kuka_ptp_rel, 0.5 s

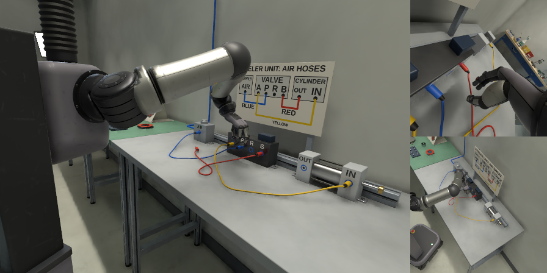R joints 123 43 42 91 91 97 -31, 499 -310 92, 7 -2 -100, -37 -93 0, 22, tips 12 22 105, 20 57 105, 5 56 105, -8 34 53. Torso joints 754. Base. Camera -286 -524 319, 88 40 -26, 43 -90 5

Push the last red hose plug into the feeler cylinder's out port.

PTP_REL {A1 -3.47, A2 -14.15, A3 6.10, A4 1.90, A5 -4.46, A6 -7.91, A7 -9.14}
GRIP(22.7)
SET_thumb({thumb_x -0.2, thumb_y -1.1, thumb_z 0.0})
SET_middle({middle_x 0.0, middle_y 1.1, middle_z 0.0})
